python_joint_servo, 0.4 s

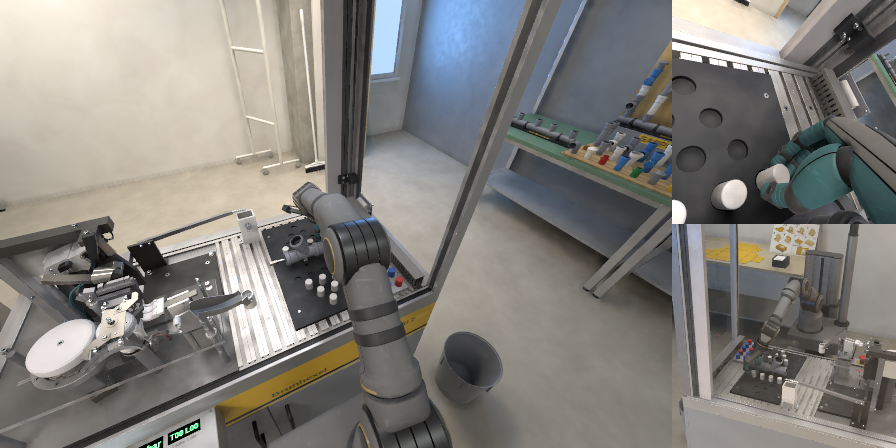R joints 9 44 3 71 -30 50 65, 611 -110 23, -9 13 -99, 56 -81 -16, 15, tips 13 26 105, 18 54 105, 4 53 105. Torso joints 496. Base. Camera 17 122 619, 69 -33 -65, -43 -90 0
arm.servo_j([0.149, 0.762, 0.058, 1.240, -0.532, 0.874, 1.142])
arm.gripper.move(0.015)
arm.move_thumb(0.013, 0.026, 0.105)
arm.move_index(0.018, 0.054, 0.105)
arm.move_middle(0.004, 0.053, 0.105)
torso.move(0.496)
base.move(0.000, 0.000, 0.000)

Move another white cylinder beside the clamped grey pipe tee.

arm.servo_j([0.151, 0.771, 0.054, 1.236, -0.534, 0.865, 1.143])
arm.gripper.move(0.000)
arm.move_thumb(0.013, 0.032, 0.103)
arm.move_index(0.017, 0.050, 0.104)
arm.move_middle(0.003, 0.050, 0.104)
